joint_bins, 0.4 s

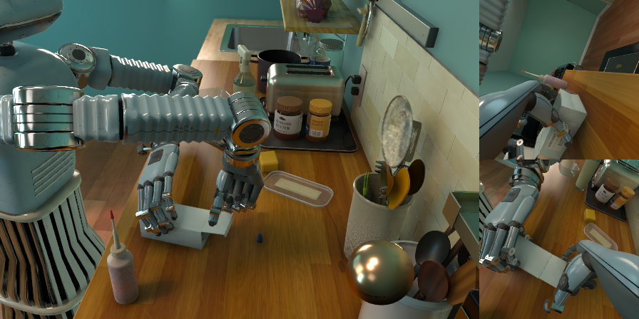R joints 111 43 -102 59 133 -81 -53, 573 -93 81, -16 -57 -80, -2 82 -58, 61, tips 16 31 126, 16 147 127, 7 69 82, -9 63 72, -20 60 62. L joints 60 54 -58 129 50 -35 -6, 449 -81 34, 50 -14 -85, -2 98 -18, 76, tips 16 -40 128, 25 -131 128, 6 -134 127, -11 -136 122, -27 -130 106. Torso joints 345. Camera 762 -684 612, -21 82 -54, 96 27 3

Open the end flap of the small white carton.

133 129 132 124 128 119 129 145 128 128 128 128 128 128 128 128 128 128 128 128 128 128 128 128 128 128 128 128 128 128 145 128 128 128 128 128 128 128 128 128 128 128 128 128 128 128 128
